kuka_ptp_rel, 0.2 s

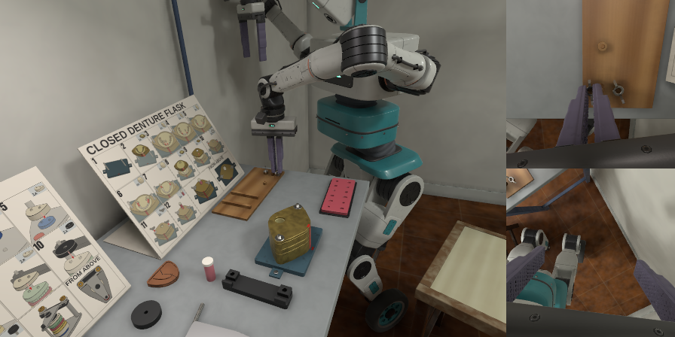R joints 158 48 -114 106 -40 107 -124, 310 -230 336, 0 0 -100, 0 -100 0, 128. L joints 112 22 -115 109 106 -69 128, 395 64 33, 0 0 -100, 75 -66 0, 8. Torso joints 317. Base. Camera 786 852 497, -32 -83 -46, -91 41 -9

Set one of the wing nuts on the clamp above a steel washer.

L: GRIP(0.0)
